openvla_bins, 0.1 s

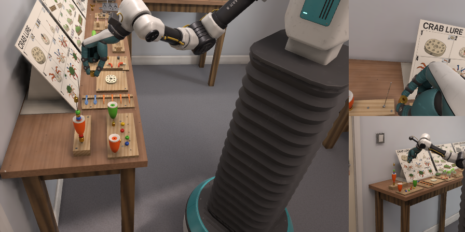R -252 -139 902, -18 93 32, -96 -23 14, 3, tips 16 33 125, 16 59 126, 6 44 68, -10 41 60, -21 40 55. Base. Camera 691, 10 -78 -62

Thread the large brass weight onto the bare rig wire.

121 127 125 129 124 125 0 128 129 128 128 126 128 128 128 127 128 128 128 128 128 127 128 128 128
